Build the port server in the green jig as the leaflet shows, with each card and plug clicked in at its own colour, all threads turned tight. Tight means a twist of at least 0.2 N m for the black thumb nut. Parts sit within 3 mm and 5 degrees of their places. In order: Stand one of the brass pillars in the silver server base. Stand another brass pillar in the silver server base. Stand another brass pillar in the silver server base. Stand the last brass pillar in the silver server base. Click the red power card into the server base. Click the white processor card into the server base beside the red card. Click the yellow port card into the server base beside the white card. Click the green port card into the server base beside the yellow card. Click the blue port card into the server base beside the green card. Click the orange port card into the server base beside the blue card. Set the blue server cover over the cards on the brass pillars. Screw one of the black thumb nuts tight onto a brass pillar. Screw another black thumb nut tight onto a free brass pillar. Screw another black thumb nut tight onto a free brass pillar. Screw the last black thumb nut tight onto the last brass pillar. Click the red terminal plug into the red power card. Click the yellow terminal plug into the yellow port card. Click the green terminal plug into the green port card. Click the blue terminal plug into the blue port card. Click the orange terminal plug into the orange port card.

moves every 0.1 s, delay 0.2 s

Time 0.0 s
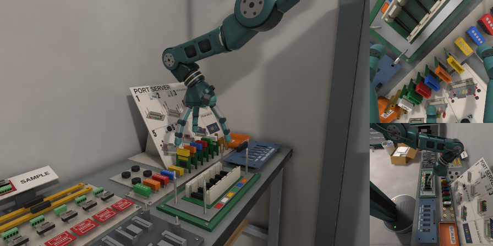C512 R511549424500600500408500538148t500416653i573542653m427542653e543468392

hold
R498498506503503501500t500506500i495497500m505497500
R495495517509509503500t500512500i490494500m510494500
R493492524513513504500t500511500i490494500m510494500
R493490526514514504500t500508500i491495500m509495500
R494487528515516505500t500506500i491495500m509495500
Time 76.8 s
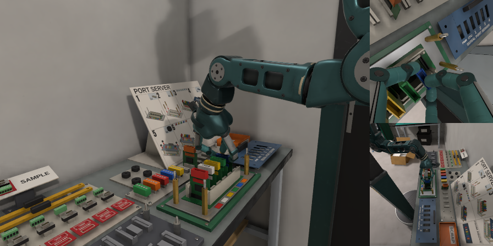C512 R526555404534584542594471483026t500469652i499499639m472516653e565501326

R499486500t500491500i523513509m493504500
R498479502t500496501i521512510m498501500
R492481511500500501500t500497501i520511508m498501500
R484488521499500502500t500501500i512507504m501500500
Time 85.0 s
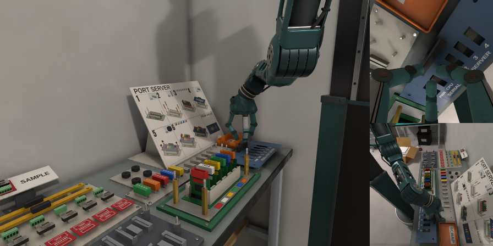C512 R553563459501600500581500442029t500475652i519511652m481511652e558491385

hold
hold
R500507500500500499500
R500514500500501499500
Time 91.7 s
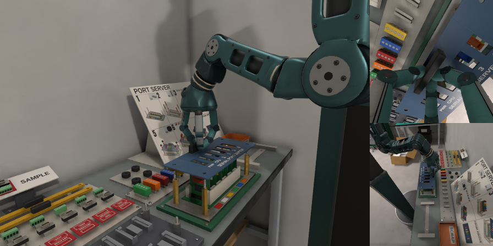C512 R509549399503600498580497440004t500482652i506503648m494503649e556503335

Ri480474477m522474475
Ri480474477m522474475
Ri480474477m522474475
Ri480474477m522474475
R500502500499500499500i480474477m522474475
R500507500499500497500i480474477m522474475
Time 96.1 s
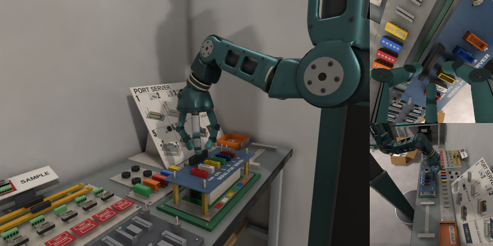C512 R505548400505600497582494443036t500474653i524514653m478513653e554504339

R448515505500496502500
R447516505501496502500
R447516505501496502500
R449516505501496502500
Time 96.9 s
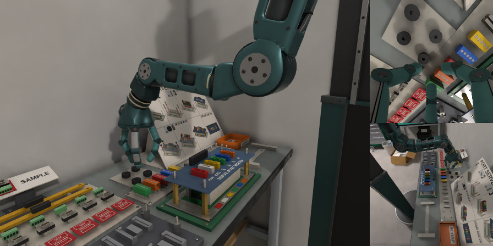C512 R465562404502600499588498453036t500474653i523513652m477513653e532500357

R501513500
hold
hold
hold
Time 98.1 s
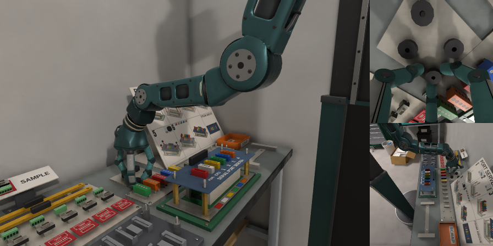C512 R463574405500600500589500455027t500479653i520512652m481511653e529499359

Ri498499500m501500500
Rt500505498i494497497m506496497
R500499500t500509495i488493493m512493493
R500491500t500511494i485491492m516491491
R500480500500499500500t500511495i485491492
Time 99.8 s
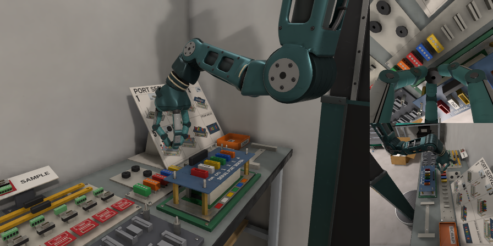C512 R497549408499600500597501474020t500484651i518510652m484509652e549504347

R555499506499494499500
R555499506499494499500
R553498506500495499500
R550498505500495499500
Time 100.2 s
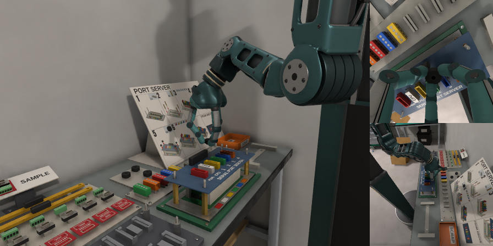C512 R521548410499600500599501483020t500484651i518510652m484509652e552504343

R539499504500496499500m516492491
R527500504500497499500m516492491
R514500502m516492492
R504500501m516493492
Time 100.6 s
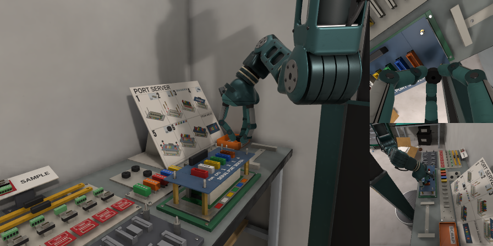C512 R540547411499600501599501490019t500484651i518510652m484509652e552504345

Rm516493492
R500500500499500499500m516493492
Ri483491491m516493492
Ri483491491m516493492
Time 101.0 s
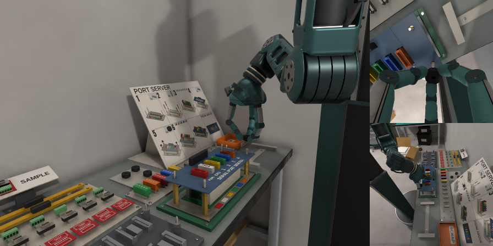C512 R543547411499600500600501491019t500484651i518510652m484509652e552504346

R500501500i483491491m516493492
R500508500501500499500i483491491m516493492
R500516499i483491491m516493492
R499516499501500500500i483491491m516493492
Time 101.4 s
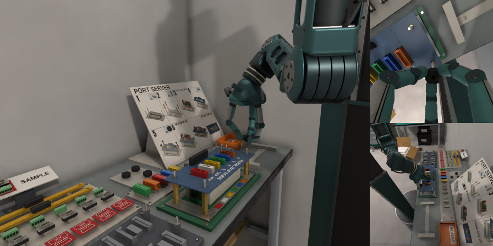C512 R543549411501600500600499491019t500484651i518510652m484509652e552504345

R499512500i483491491m516493492
R500507500i483491491m516493492
Ri483491491m516493492
Ri483491491m516493492
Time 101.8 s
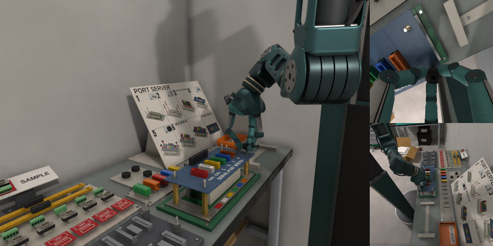C512 R543554411501600501600500491019t500484651i518510652m484509652e552504344

Ri483491491m516493492
R500500500i484492492m516493492
R500505500t500509496i484492492m516494492
R500509500500503500500t500507497i488494494m512495495
R500507501500517500500t500502499i496498498m504498498
R500502501500531499500t500501500i499500500m501500500
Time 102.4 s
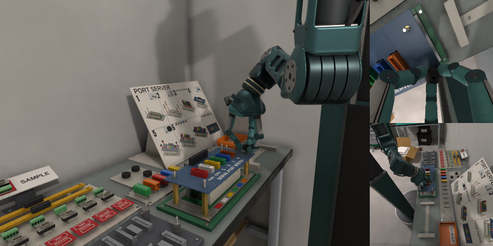C512 R543556411501600501599500490020t500484651i518510652m484509652e552504343

R500500501500537499500
R500501501501539500500
R500501501501539500500
R501501501500540500500t500498499i501501499m499500499
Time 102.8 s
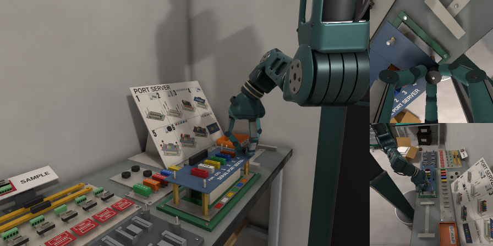C512 R543557412502600500585499448022t500483652i519511652m483510652e552504336

R501501501500539500500t500495499i503502499m497502499
R501500501501533500500i504502499
R500499500501504500500i502501500m497502500
R500500498500472500500t500498501i499500501m499501501
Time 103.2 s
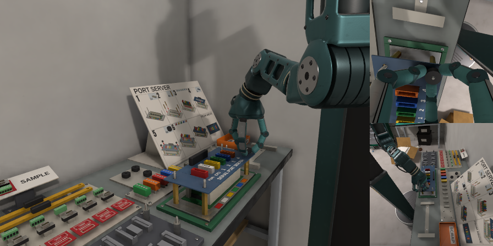C512 R543557412501600499542499409027t500480651i521512651m481511652e553503330

R501501498500454500500t500498501
R501500499500447501500t500498501
R501500501500445501500
R501500501499444500500t500502500i498499500m502499500
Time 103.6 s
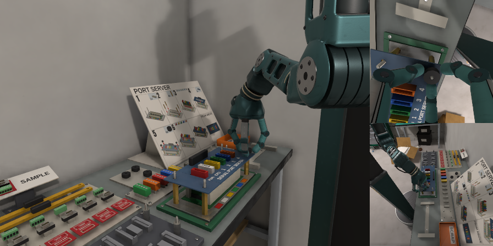C512 R543557411502600500576499435031t500477652i521512652m479512652e551504335

R501500501499444500500t500504500i496498500m504498500
R500500500499452501500t500501500i499499500m501499500
R500500500499490501500t500504499i494497498m506497498
R500500500500531500500t500508497i489494495m511494495
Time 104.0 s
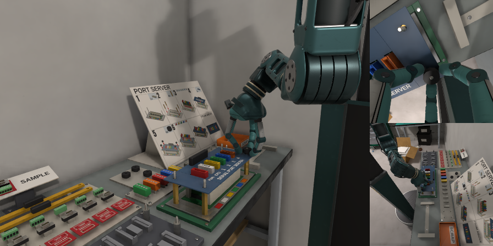C512 R544557412501600501599499512026t500479652i519511652m482511652e553503349

R500500499500550500500t500510496i487493494m513492494
R500499499500555500500t500507497i492495496m510494495
R500499500500556500500t500508496i490495495m511494494
R500500500500555500500t500507497i492496496m508495496
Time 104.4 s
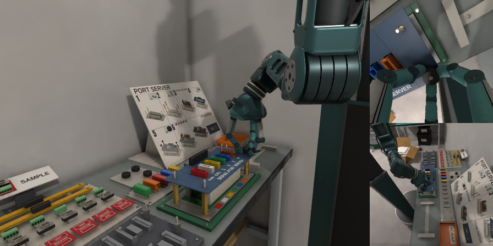C512 R544557411500600500595500469021t500481652i516509651m484509652e552504339

R500499500501552499500t500502499i497498499m503498499
R500499499501548499500t500499500i501500500m499500500
R500499500501522500500t500499500i501501500
R500500500501485500500t500499500i502501500m499501500
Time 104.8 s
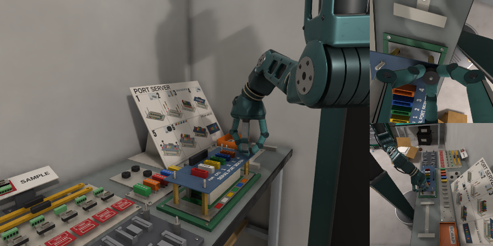C512 R544557411501600499544499410022t500480652i516509652m483510652e552503329

R500500500500460500500t500498500i502501500m498501500
R500500500500450500500
R500500501500446500500
R500500501500444500500
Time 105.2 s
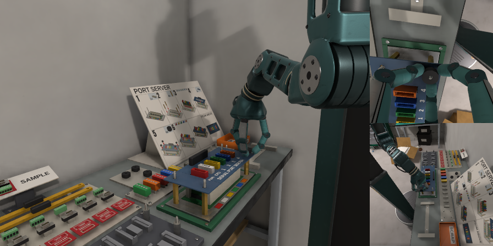C512 R544557411501600500566499425027t500477652i518511652m481511652e551503333

R500500501500444501500t500504500i498499500m503498500
R500500501500445501500t500503499i497498499m504498498
R500500501499462500500t500507497i491495496m510494496
R500500500499503500500t500510495i486492493m514492493
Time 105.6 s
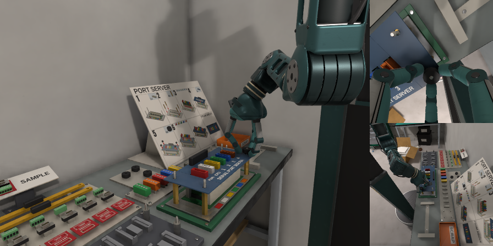C512 R544557411500600501600500498025t500479652i518511652m482510652e553504347

R500499500500538500500t500508497i489494495m511493494
R500499500500553500500t500505498i493496497m508495496
R500499500500555500500m509495496
R500499499500555500500t500507497i491495495m510494495
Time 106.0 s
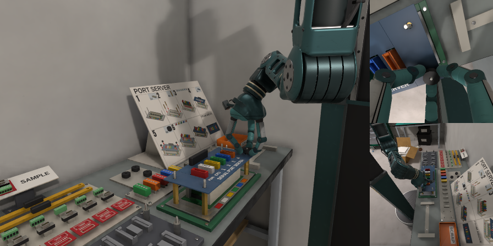C512 R543557412500600500599500483021t500481651i516509651m484509651e552504341

R500500500500554499500t500504498i494497497m506496497
R501500499500550499500t500501500i499499500m501499500
R501499499501543500500t500499500i501500500m499500500
R500499499501512500500t500499500i501501500m499501500
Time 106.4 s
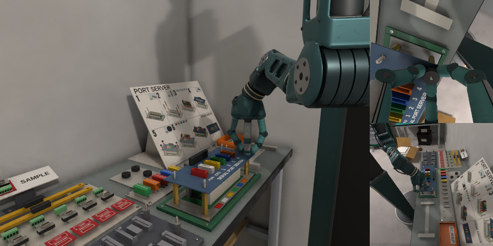C512 R543557412500600499555499416022t500480651i516509651m484509651e552503331

R500500500501476500500t500499500i501501500
R500501500500456500500
R500500500500448500500
R500499501500445500500i501501500m499501500
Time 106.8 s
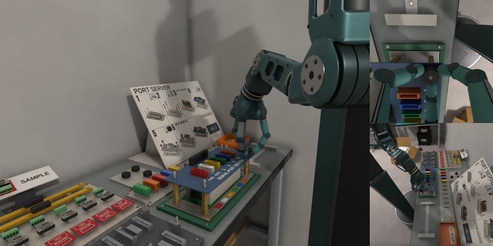C512 R544557411500600500555500417025t500478652i518510651m482510652e552503332

R500500501500444500500t500499501i502501501
R500500501500445500500i500500501m501500500
R500500500500445500500t500505498i494496497m507496497
R500500500499473500500t500510496i487493494m513493494
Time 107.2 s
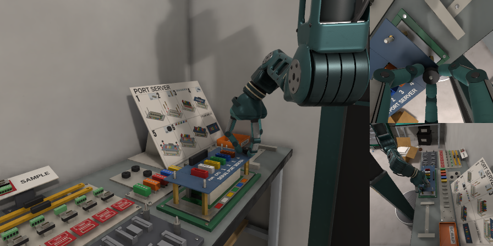C512 R544557411501600501599499484027t500477652i519511652m481511652e552504345

R500500500499517500500t500511495i486492493m514492493
R500499500500545500500
R500499499500554500500t500505498i492496497m509495496
R500499499500555500500t500506498i491495496m510494496
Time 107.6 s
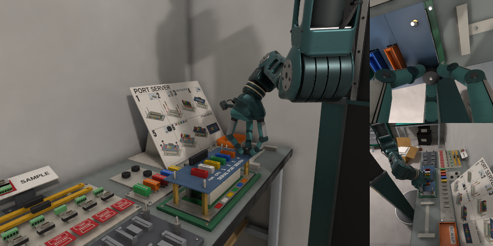C512 R544557412501600500600499497021t500481651i516509651m484509651e552504344

R500500500500555500500t500507497i489494495m511494495
R500500500501553500500t500504499i495497498m505497498
R500499499501549499500t500500499i501500500m500500499
R500499500501541500500t500499500m499500500
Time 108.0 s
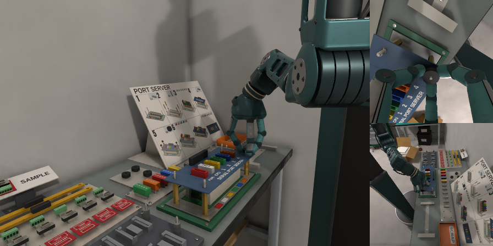C512 R544557411500600499565499424021t500480651i516510651m484509651e552503332

R500500500501523500500t500499500i502501500m499501500
Rt500499500
R499500500500501500500
Rm500500499
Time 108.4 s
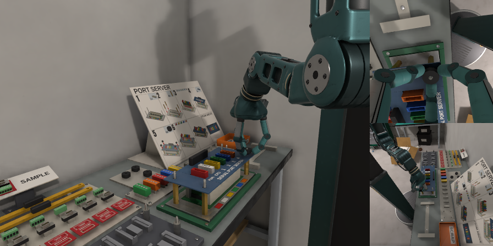C512 R544557411500600500523500403025t500479652i518510652m482510652e553503329

Rt500501500
R500500500500494500500
R501500500500477500500
R501500500500461500500
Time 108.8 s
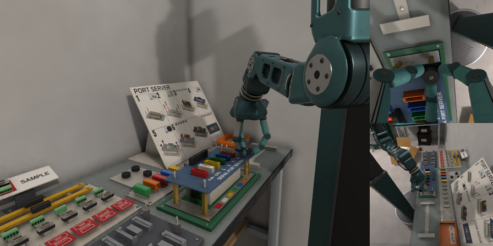C512 R543557411500600500524500403026t500479651i519511652m482510651e553503329

R500500500500452500500
R500500500500447500500t500500499
R500500500500445500500
R500500501500444500500t500498501i500500501m499501502
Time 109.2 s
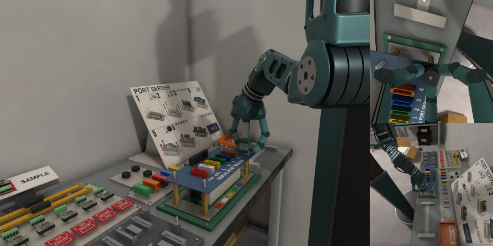C512 R544557411501600500574500433026t500478652i519511652m482510651e551504335

R500500501499444500500t500499501i499500500m499501501
R500500501499450500500t500504499i493496497m505497498
R500500501499486500500t500510496i487493494m512493494
R500500500500528500500t500502501i502501501m498501501
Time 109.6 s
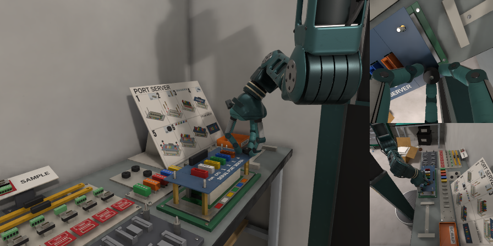C512 R543557411500600501599500510027t500477652i518511652m481511652e553503349

R500499499500550500500t500500501i499499500m502499499
R500499499500556500500t500505498i493496497m508495496
R500500500500555500500t500510495i486492493m514492493
R500500500501555500500t500508496i489494494m510494495
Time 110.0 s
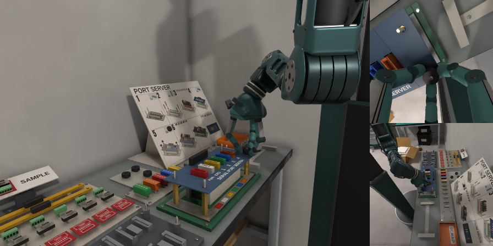C512 R544557411500600499595499470023t500479652i517510652m483510651e552504339

R500500500501552499500t500502499i496498498m503498499
R501500500500548499500t500498501i501501501m498501501
R500500500501525500500i502501500m498501500
R500500500501488500500t500498500i502501500m498501500
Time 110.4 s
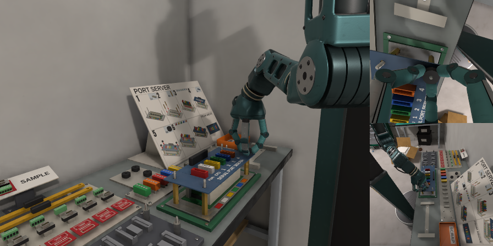C512 R543557411501600499545499411022t500480652i516509651m484509651e552503330

R500500499500461500500t500498500i502501500m498501500
R500500500500450500500m499501500
R500500501500446501500t500499500
R500500501500444501500t500499500i501501500m499500500
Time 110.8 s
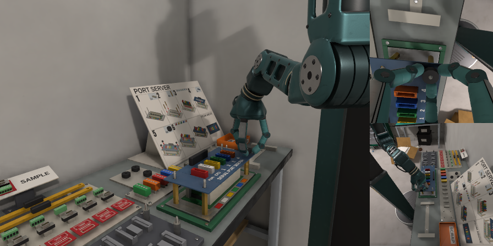C512 R544557411501600500564499423028t500477652i519511652m481511651e551503333

R500500501500444500500t500504500i498499501m501499501
R500500501500445500500i497498501m502499501
R500500501499459500500
R500500500499499500500t500501499i498499498m501499499
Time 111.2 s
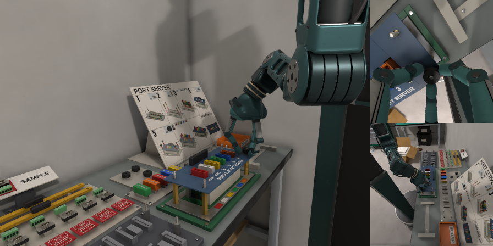C512 R543557411500600501600500497027t500479652i519511652m481511652e553504347

R501500499499537500500t500505497i493496495m507496496
R501500499500553500500t500507497i491495495m509495495
R500499499500556500500t500507497i490494495m509495495
R500499499500556500500t500508497i489494495m510494495
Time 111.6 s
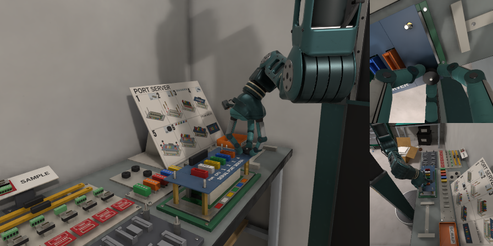C512 R544557412500600500599500484022t500481651i516509651m483510651e552504342

R500499499500555500500t500505498i493496497m507496497
R500499499501551499500t500501499i499499499m501499499
R499499499501545499500t500499500i501500500m499500500
R499499499501516500500t500498500i501501500m499501500
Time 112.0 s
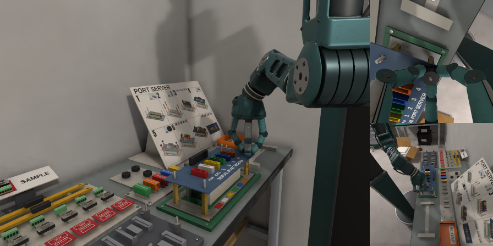C512 R544558412500600499556499417021t500481651i516509651m483510651e552503331

R500499500501479500500i501501500m498501500
R501500500501456500500m499501500
R500500501500448500500
R500500501500446500500
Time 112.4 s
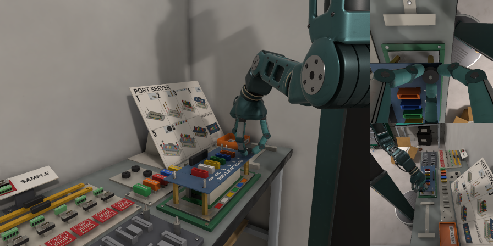C512 R544557411501600499554499416026t500478652i518510652m482511651e552503332

R500500501500445500500
R500500501500444500500t500503501i498499501m502499501
R500499501500444500500i501501501
R500499500499470501500t500499500i501500500m500500501
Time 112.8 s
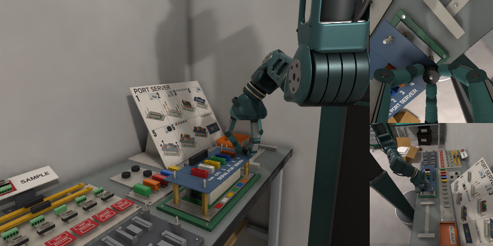C512 R544557411501600500598499482026t500478652i519511652m481511651e552504344

R500500500499514500500t500503498i495497498m504498498
R501501500500544500500t500507496i489494495m509495495
R501500499500554500500t500510496i487492493m513493493
R500499499500555500500t500510496
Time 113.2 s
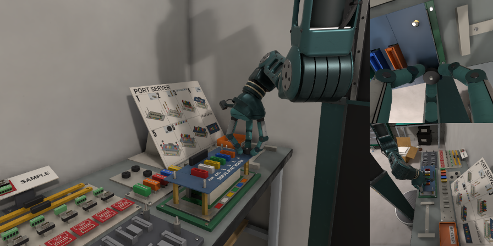C512 R543557412500600500600500498023t500480652i517510651m482510652e552504344

R500500499500555499500
R500499499501553499500t500505498i494497497m505497497
R501499499501549500500t500499500i500500501m499500500
R500499499501538500500t500499500i501500500
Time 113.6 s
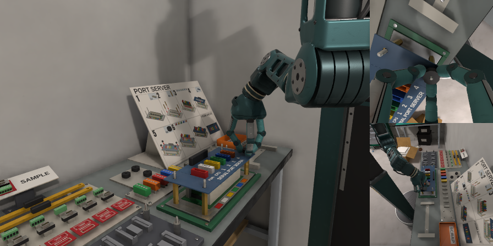C512 R543557412500600499566499425021t500481651i516509651m484509651e552503332

R500499499501504499500t500498500i501501500m499501500
R500500500500470499500
R501501500500453500500
R500500501500447501500
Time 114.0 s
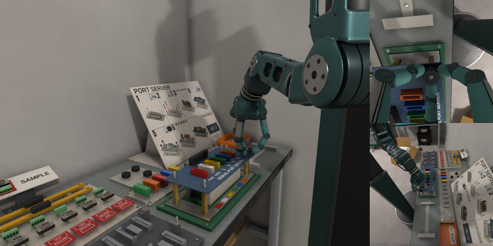C512 R544557411501600500543499410025t500478652i517510652m482510651e552503330

R500500501500445500500
R500500501500444500500t500498501i501501501m499500501
R500500501500444500500t500499500i500500501
R500499500500446500500t500505499i494496498m505497498
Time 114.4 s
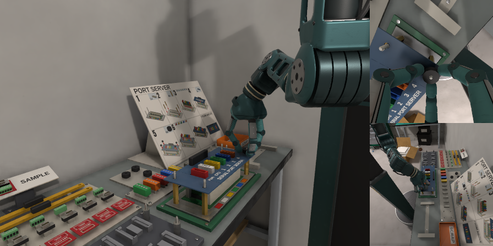C512 R544557411501600500595499467026t500478652i518510652m482511651e552504342

R500499500499464500500t500510496i488493494m512493494
R500500500499486500500t500511495i486492492m513492493
Rt500506497i491495495m508496496
R500499499500500500500t500505498i492496496m507496497
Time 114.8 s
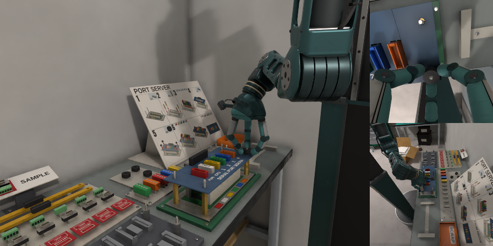C512 R544557412500600500595500530021t500480651i516509651m484509651e553503351

R500499500500501500500
R500500500500518500500
R500500500500540500500
R500500499500552500500
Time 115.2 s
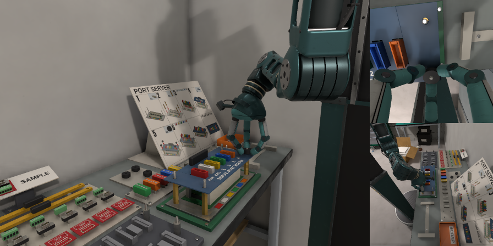C512 R544557412500600500596500527022t500480651i516509651m484509651e553503349

R500500499500555500500t500506498i491495496m509495496
R500500499500555500500t500508497i489494495m510494495
R500500499501554500500t500507497i490494495m509495495
R500500499501552499500t500503499i496498498m504498498
